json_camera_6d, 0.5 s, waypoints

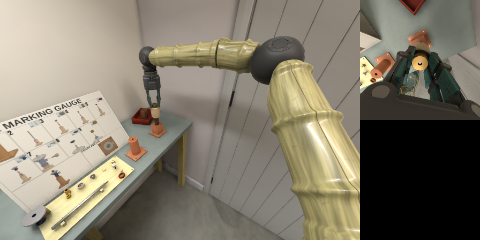R -142 -95 718, 0 83 56, 97 -14 20, 30. Base. Camera 536, 0 -83 -56
{"arm": {"position": [-0.142, -0.095, 0.718], "rotation": [-0.248, -0.546, 0.800, 0.969, -0.139, 0.205], "gripper": 0.030}, "base": [0.000, 0.000, 0.000]}

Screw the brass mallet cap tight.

{"arm": {"position": [-0.142, -0.095, 0.717], "rotation": [0.711, -0.395, 0.582, 0.704, 0.401, -0.587], "gripper": 0.020}, "base": [0.000, 0.000, 0.000]}
